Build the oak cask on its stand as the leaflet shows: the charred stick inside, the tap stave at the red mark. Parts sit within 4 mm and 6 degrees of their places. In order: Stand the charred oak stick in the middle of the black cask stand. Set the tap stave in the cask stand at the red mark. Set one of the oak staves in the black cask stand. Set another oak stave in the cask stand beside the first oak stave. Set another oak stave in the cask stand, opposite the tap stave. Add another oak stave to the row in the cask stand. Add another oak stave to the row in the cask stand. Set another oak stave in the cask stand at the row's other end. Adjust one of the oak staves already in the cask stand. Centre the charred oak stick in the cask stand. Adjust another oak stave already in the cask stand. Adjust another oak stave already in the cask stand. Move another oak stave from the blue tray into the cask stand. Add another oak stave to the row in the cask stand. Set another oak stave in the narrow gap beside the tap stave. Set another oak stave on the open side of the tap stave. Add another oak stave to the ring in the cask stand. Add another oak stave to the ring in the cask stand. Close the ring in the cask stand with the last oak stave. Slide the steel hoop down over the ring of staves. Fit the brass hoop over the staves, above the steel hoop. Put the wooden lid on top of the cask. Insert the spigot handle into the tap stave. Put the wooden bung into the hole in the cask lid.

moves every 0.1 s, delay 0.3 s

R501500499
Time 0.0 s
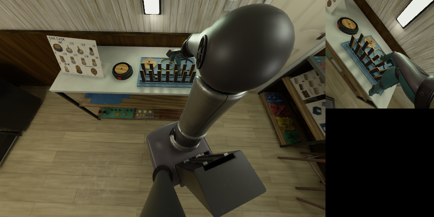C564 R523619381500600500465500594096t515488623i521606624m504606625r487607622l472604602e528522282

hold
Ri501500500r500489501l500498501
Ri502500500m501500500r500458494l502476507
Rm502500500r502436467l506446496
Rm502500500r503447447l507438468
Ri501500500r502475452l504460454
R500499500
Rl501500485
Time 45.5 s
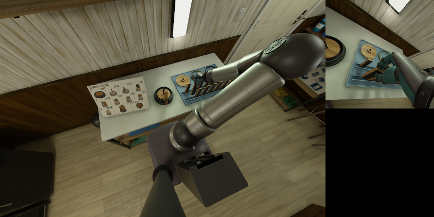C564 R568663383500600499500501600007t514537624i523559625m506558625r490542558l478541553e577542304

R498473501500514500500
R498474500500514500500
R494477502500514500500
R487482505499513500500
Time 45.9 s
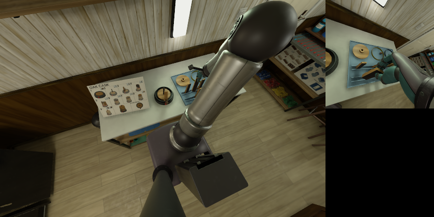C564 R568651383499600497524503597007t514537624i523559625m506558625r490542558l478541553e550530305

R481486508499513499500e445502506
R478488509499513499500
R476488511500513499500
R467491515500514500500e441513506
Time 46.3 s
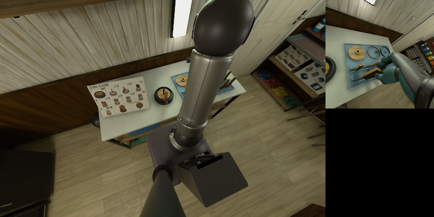C564 R565644385498600497539503592007t514537624i523559625m506558625r490542558l478541553e530528306

R459495518500515500500e435519507
R456498519500514500500e436523506
R461499517501512499500e443524504
R471499512501508499500e457520502
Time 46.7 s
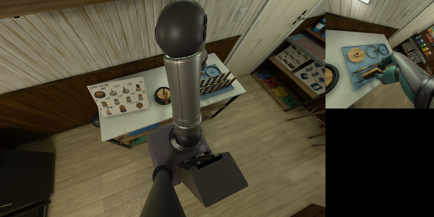C564 R556641389498600497553504585007t514537624i523559625m506558625r490542558l478541553e512530308

R481499507501506500500
R490499504
hold
hold
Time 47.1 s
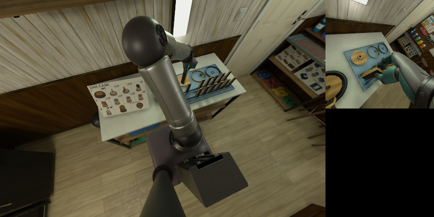C564 R544641394499600498564503577007t514537624i523559625m506558625r490542558l478541553e493537310

hold
hold
hold
hold
R502500499
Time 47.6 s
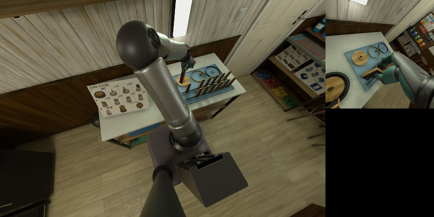C564 R541641395498600498565503576007t514537624i523559625m506558625r490542558l478541553e489539310

R503500499
Rt499507498r499501499
hold
R501500499
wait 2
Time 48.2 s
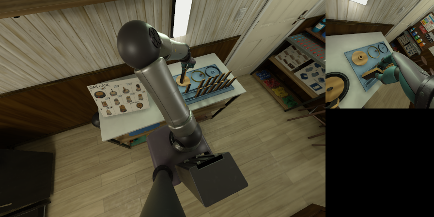C564 R542641395498600498565503576007t514536624i523558625m506558625r490542558l478541553e490539310

R494499502
R485499506500499500500
R473499511501498500500
R463499515502498500500
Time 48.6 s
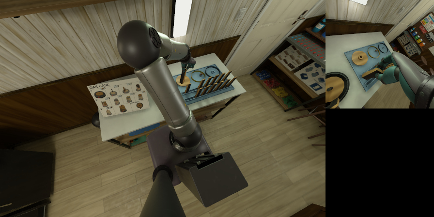C564 R542641395498600498565503576007t514536624i523558625m506558625r490542557l478541552e490539310

R455499518503498500500
R450502520503498500500
R456516518
R468532514501498501500
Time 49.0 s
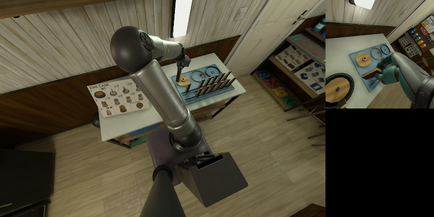C564 R532641399498600499564502577007t514536624i523558625m506558625r490542557l478541552e485542309

R486547512498499504500
R501554512495500506500
R509555512492500507500
R510553511492500507500
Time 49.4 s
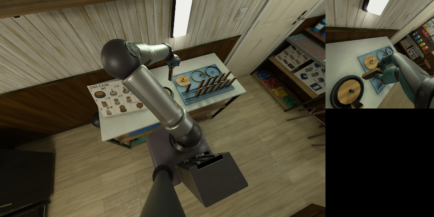C564 R519647405498600501562500578007t514536624i523558625m506558625r490542557l478541552e476549310

R507546506494500505500
R503539501
R501528498
R500520497
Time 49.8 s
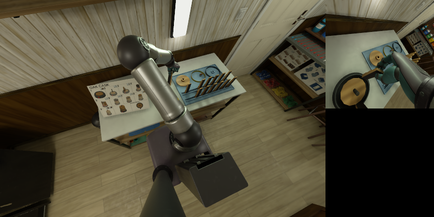C564 R520666409491599492562512578007t514536624i523558625m506558625r490542557l478541552e481555324

R500511498501500500500
Rt501507498i500497499
hold
hold
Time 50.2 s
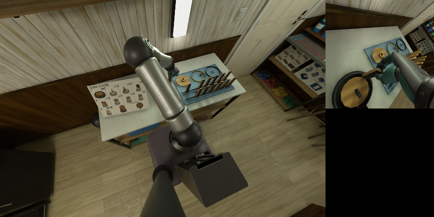C564 R520676409490599491562514578007t514536624i523558625m506558625r490542557l478541552e483560331

hold
hold
hold
R499501499499501499500
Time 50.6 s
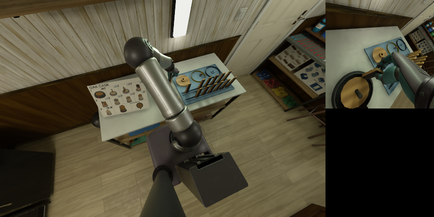C564 R520676409490599491562513578007t514536625i524558625m506558625r490542557l478541552e483561332

R498502498499502499500
R497504498
R499505499500501499500
R501505500
R502504501
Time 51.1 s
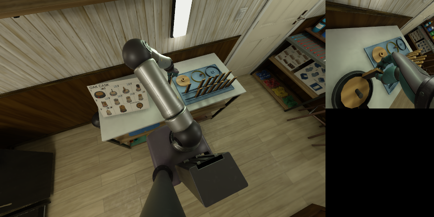C564 R519677409491599491563513577007t514536625i524558625m506558625r490542557l478541552e482562332

R503502502
R504501503
R505501504
R504502503
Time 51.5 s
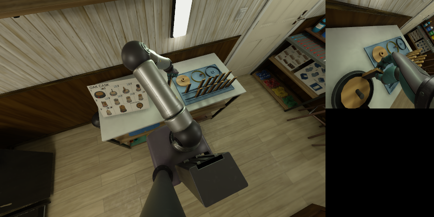C564 R519679409491599491563513576007t514536625i524558625m506558625r490542557l478541552e480564332

R500504499502500499500
R496506494505500497500
R493507489507500495500
R491508486508500494500
